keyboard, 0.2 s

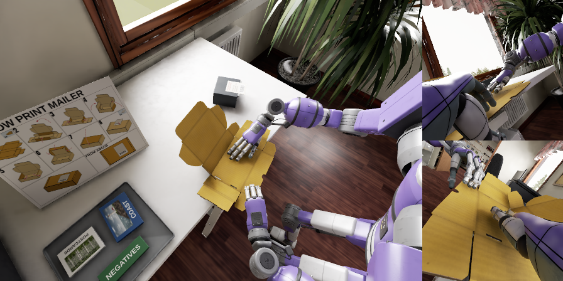R 177 764 416, -19 96 -22, -70 -29 -66, 29, tips 55 104 74, 27 143 97, 5 154 101, -18 145 97. L 185 725 206, 13 73 67, 19 65 -74, 47, tips 15 -16 125, 21 -78 125, 4 -78 125, -12 -78 122. Base. Camera 1464, 2 85 52, 100 -3 0

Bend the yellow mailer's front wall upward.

R> x15 L> d9 r1 w20 k1 e2 j4 x1
